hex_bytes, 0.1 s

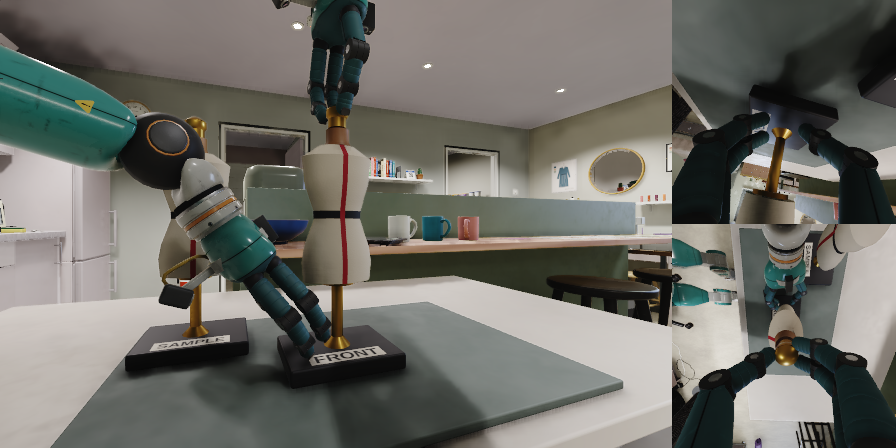R 2 -136 346, -1 100 -2, -40 1 91, 17, tips 0 -17 145, 12 17 146, -12 18 147. L -38 122 330, 55 82 19, -50 13 86, 31, tips 0 25 145, 12 -24 147, -12 -24 147. Base. Head -19 0. Camera 169, 0 0 100, 100 0 0

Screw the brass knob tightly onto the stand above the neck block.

80380C801805804ABDFB8800800800800800800800800800800800800800800800B19800800800800800800800800800800800800800800
